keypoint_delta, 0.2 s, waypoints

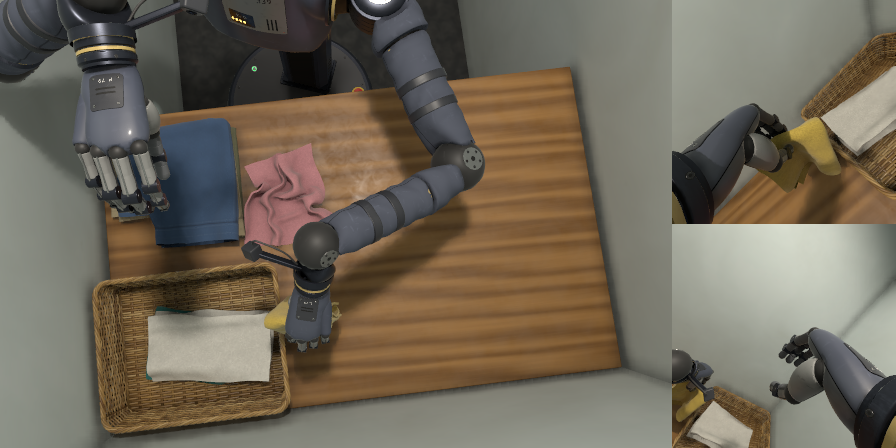R -208 567 100, 9 79 -61, 11 -61 -78, 40, tips 15 19 124, 21 74 126, 4 74 126, -12 75 122, -27 76 109. L -64 917 -94, -3 99 -17, 15 17 97, 9, tips 17 -40 122, 21 -62 125, 4 -65 124, -12 -61 122, -28 -62 109. Base. Camera 1169, 0 100 10, 100 0 0

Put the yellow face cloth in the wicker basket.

R501501500498502504499497497t500499500i500500500m500500500l501500500 L420500521499499490501501506t499492497i500506498m500502499r500500500l500500500 B500500500
